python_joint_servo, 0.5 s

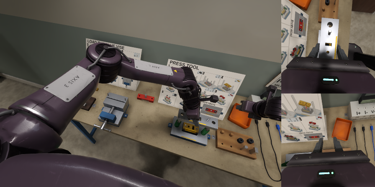R joints 34 56 -36 87 -53 -33 -92, 617 -361 1042, 54 0 -84, 0 -100 0, 35. L joints 83 3 -109 71 -43 9 -109, 501 -153 1018, 0 -46 -89, -100 0 0, 56. Torso joints 914. Base. Camera 131 20 1617, 57 20 -80, 32 -95 0
right.servo_j([0.593, 0.973, -0.631, 1.527, -0.933, -0.573, -1.602])
right.gripper.move(0.035)
left.servo_j([1.453, 0.047, -1.904, 1.232, -0.753, 0.163, -1.898])
left.gripper.move(0.056)
torso.move(0.914)
base.move(0.000, 0.000, 0.000)

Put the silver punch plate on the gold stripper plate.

right.servo_j([0.590, 0.975, -0.631, 1.531, -0.931, -0.573, -1.601])
left.servo_j([1.440, 0.043, -1.914, 1.218, -0.743, 0.163, -1.907])
left.gripper.move(0.046)
